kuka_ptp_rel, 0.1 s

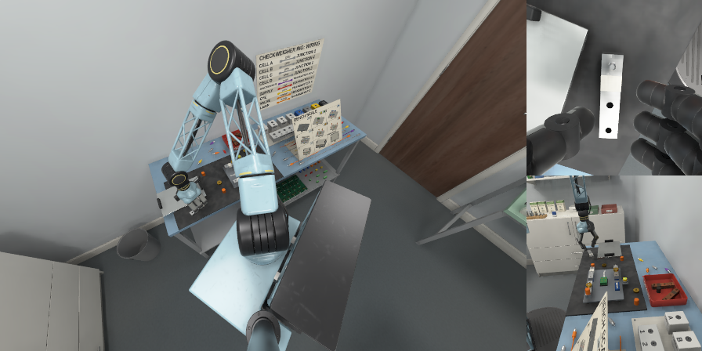R joints 52 59 53 133 -88 43 -101, 511 -49 91, 0 0 -100, -98 18 0, 35, tips 0 -30 176, 30 28 178, 0 28 178, -30 28 178. Torso joints 628. Base. Camera -24 141 968, 28 -50 -82, -87 -50 0

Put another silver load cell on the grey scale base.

PTP_REL {A1 -0.04, A2 0.03, A3 0.08, A4 0.03, A5 -0.04, A6 0.18, A7 -0.11}
GRIP(34.8)
